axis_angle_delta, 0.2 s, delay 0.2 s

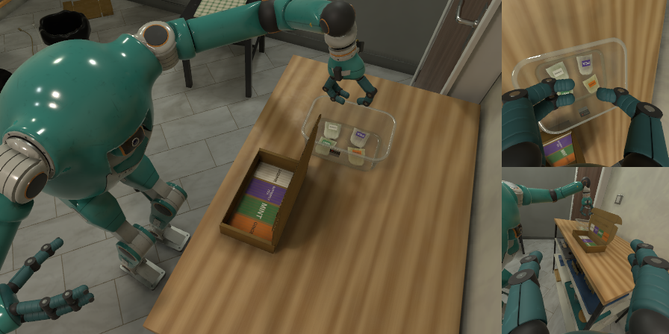R 328 -346 176, 38 92 -7, 90 -34 28, 126, tips 0 -75 146, 12 74 147, -12 74 147. L 622 328 132, 34 6 -94, 93 -17 33, 28, tips 0 23 129, 12 -22 131, -12 -22 131. Base. Camera 717 -402 818, -27 51 -82, 88 47 1

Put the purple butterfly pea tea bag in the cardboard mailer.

right position: 0.0 0.0 0.0
left position: 3.4 0.8 -6.0; rotation: -0.29 0.67 0.69 17.3; gripper: 2.7; thumb: 0.0 0.1 0.0; index: 0.0 0.2 0.0; middle: 0.0 0.2 0.0
base: 0.0 0.0 0.0
